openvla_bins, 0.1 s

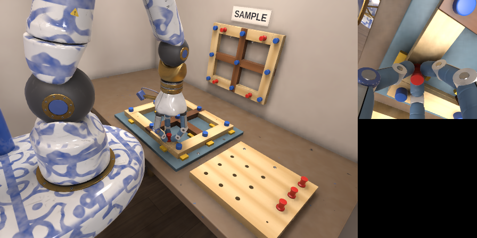R -30 51 653, -7 86 51, 76 -28 59, 11, tips 0 -13 146, 11 7 146, -12 7 146. Base. Camera 1276, 6 -86 -51

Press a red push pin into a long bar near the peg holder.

128 127 128 128 128 128 36 128 125 128 131 130 128 125 130 128 128 128 128
